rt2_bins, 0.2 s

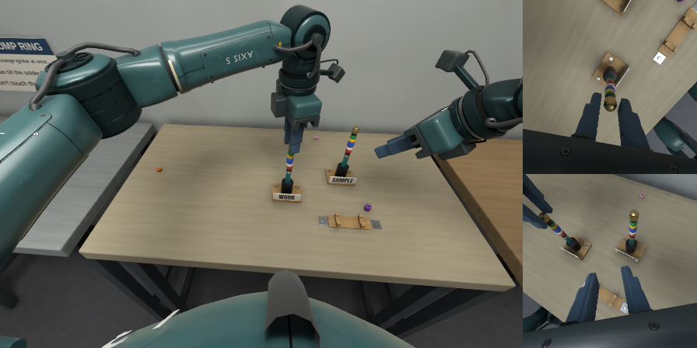R 468 -199 203, 46 40 -79, 66 -75 0, 30. L 510 -22 168, 0 -1 -100, -94 -34 0, 23. Base. Head 5 45. Camera 110 7 474, 70 6 -71, 9 -100 0

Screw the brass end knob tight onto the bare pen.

0 128 128 128 128 128 128 186 129 128 128 128 128 208 202 128 128 128 128 128
